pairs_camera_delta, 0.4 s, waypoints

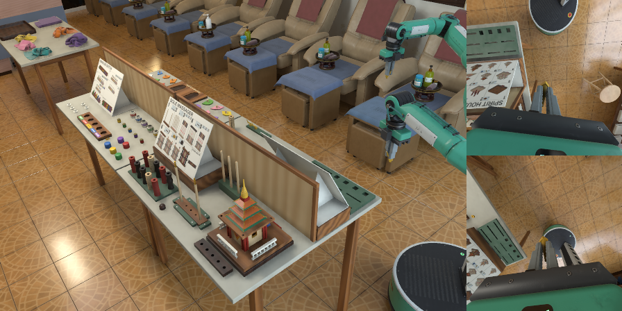R 774 -414 2056, 6 82 57, 93 -25 27, 8. L 568 -5 1495, 6 82 57, 37 51 -77, 8. Base. Camera 2166, -7 -82 -57

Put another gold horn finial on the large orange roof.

R: position x=-3 y=+1 z=-1 rotation rx=+0.1 ry=+0.1 rz=-0.1 grip=-8 | L: position x=-3 y=+2 z=+0 rotation rx=+0.1 ry=+0.1 rz=-0.1 grip=-8 | base forward=+33 left=+49 turn_left=-0.3
